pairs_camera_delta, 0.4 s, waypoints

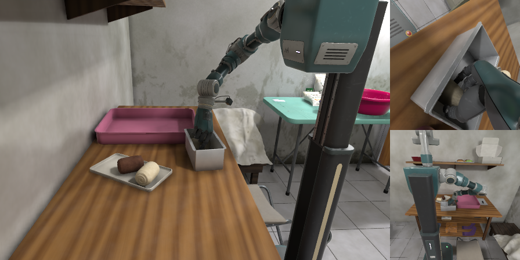R 19 50 1042, -34 79 51, 17 58 -79, 30, tips 16 16 124, 15 77 125, 6 44 64, -10 42 56, -22 41 51. Base. Camera 476, 3 -93 -37

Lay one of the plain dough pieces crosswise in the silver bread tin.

position x=+0 y=+0 z=+0 grip=+8 thumb thumb_x=+0 thumb_y=-6 thumb_z=+0 index index_x=+0 index_y=+6 index_z=+0 middle middle_x=+0 middle_y=-1 middle_z=+9 ring ring_x=+0 ring_y=-2 ring_z=+6 little little_x=+0 little_y=-1 little_z=+4 | base forward=+0 left=+0 turn_left=+0.0
